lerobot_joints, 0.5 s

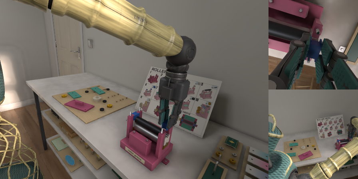R joints 120 42 38 70 -57 -72 -19, 890 -490 181, 0 0 -100, 51 -86 0, 21. Torso joints 617. Base. Camera 634 -856 442, 30 89 -35, 95 -29 7
{"j1.pos": 120.4, "j2.pos": 42.1, "j3.pos": 38.0, "j4.pos": 69.7, "j5.pos": -57.2, "j6.pos": -71.9, "j7.pos": -18.6, "grip.pos": 18, "t1.pos": 617.1, "forward.pos": 0.0, "left.pos": 0.0, "turn_left.pos": 0.0}

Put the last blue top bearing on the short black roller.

{"j1.pos": 119.9, "j2.pos": 42.3, "j3.pos": 38.0, "j4.pos": 69.7, "j5.pos": -56.8, "j6.pos": -71.1, "j7.pos": -18.4, "grip.pos": 7, "t1.pos": 617.1, "forward.pos": 0.2, "left.pos": 0.0, "turn_left.pos": 0.0}
